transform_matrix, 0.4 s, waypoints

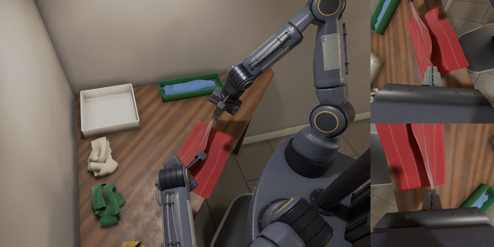R 429 -141 88, 25 9 -97, 97 5 25, 2. L 408 142 93, 14 -55 -82, -88 31 -35, 2. Base. Camera 223 521 889, 28 -55 -78, -86 -50 4
right matrix: -0.073 0.967 0.246 0.429 0.995 0.052 0.089 -0.141 0.074 0.251 -0.965 0.088; gripper: 0.002
left matrix: -0.449 -0.882 0.139 0.408 -0.777 0.309 -0.549 0.142 0.441 -0.355 -0.824 0.093; gripper: 0.002
base: 0.000 0.000 0.000

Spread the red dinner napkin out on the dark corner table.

right matrix: -0.074 0.967 0.244 0.397 0.995 0.055 0.084 -0.141 0.068 0.249 -0.966 0.067; gripper: 0.004
left matrix: -0.666 -0.719 0.197 0.370 -0.690 0.494 -0.528 0.142 0.283 -0.488 -0.826 0.070; gripper: 0.003
base: 0.000 0.000 0.001
